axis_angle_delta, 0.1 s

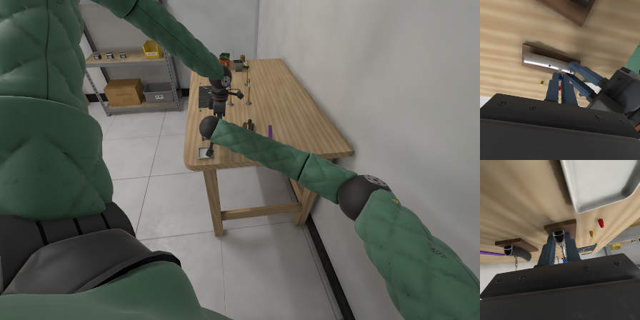R 685 541 29, 59 36 -73, -53 85 -1, 19. L 711 557 81, -5 7 -100, -81 -59 0, 7. Camera 130 54 601, 59 40 -70, 56 -83 0

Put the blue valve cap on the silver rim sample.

right position: 0.0 0.0 -0.2; rotation: 0.33 0.63 0.70 0.1; gripper: 0.0
left position: 0.0 0.0 -0.1; rotation: -0.66 0.68 0.31 0.1; gripper: 2.2
